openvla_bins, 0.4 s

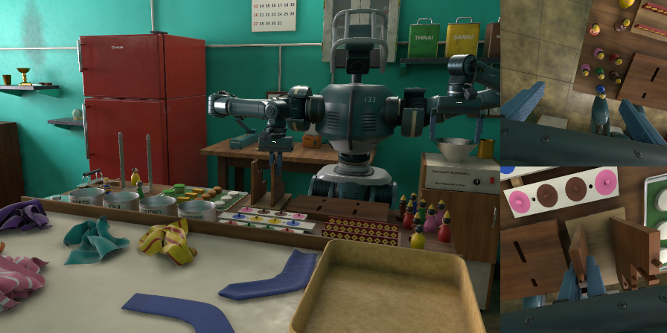R 87 17 1459, -1 97 22, -95 -7 30, 10. L 602 -84 1266, -1 98 22, -94 -8 32, 110. Base. Camera 475, 1 -98 -22

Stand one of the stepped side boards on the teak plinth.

128 118 126 128 128 128 0 128 128 128 128 128 128 255 128 128 128
